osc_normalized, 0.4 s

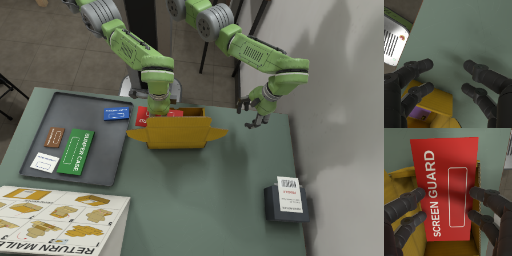R 473 160 111, -1 -1 -100, -100 -1 1, 58, tips 19 -37 146, 18 37 146, -18 37 147, -18 -40 147. L 442 474 123, 2 -14 -99, 86 51 -6, 39, tips 18 28 147, 18 -28 147, -18 -28 147, -18 28 146. Base. Camera 825 229 808, -41 6 -91, -7 99 10

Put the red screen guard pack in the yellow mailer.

[0.018, 0.321, -0.212, -0.007, -0.007, 0.142, 0.32, 0.000, 0.000, 0.000, 0.000, 0.000, 0.000, 0.000, 0.000, 0.000, 0.000, 0.000, 0.000, 0.001, 0.002, -0.001, 0.000, 0.000, 0.000, 0.37, 0.000, 0.000, 0.000, 0.000, 0.000, 0.000, 0.000, 0.000, 0.000, 0.000, 0.000, 0.000, 0.000, 0.000, 0.000]
